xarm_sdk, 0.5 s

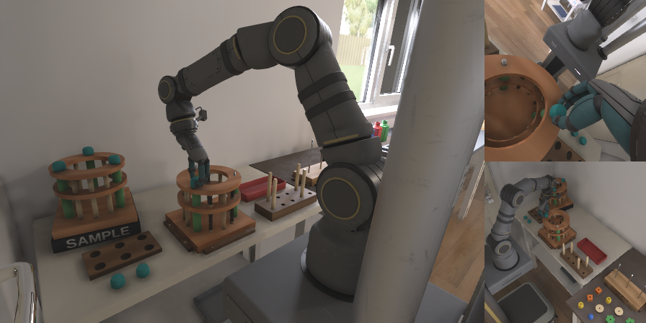R 415 98 172, 22 0 -98, -98 0 -22, 19, tips 13 23 104, 20 55 105, 5 55 106. Base. Camera -122 392 442, 73 -60 -34, -62 -78 3
arm.set_servo_cartesian([415.3, 97.6, 172.5, -167.3, 0.0, -90.1])
arm.set_gripper_position(204)
arm.move_thumb(12.6, 23.3, 104.4)
arm.move_index(20.0, 55.0, 105.5)
arm.move_middle(5.5, 55.5, 105.7)
base.move(0.0, 0.0, 0.0)

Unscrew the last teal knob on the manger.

arm.set_servo_cartesian([414.8, 98.0, 170.4, -167.7, 0.0, -107.6])
arm.set_gripper_position(277)
arm.move_thumb(12.4, 19.0, 104.7)
arm.move_index(20.1, 59.2, 105.6)
arm.move_middle(5.5, 59.7, 105.8)
